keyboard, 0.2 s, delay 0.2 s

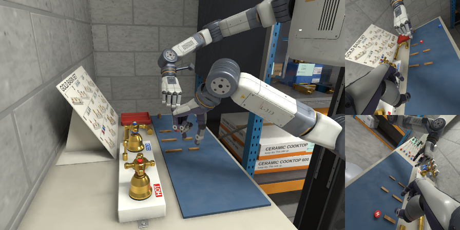R 14 299 857, -2 100 -4, 21 -4 -98, 21, tips 15 21 124, 15 72 125, 6 43 75, -10 40 66, -21 40 59. L 59 289 591, 0 100 0, 67 0 -74, 22, tips 15 -21 125, 15 -73 125, 6 -43 74, -10 -40 66, -21 -39 60. Base. Camera 416, 1 35 94, 100 -2 0

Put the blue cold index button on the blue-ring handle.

R> d23 f11 w29 q8 x1
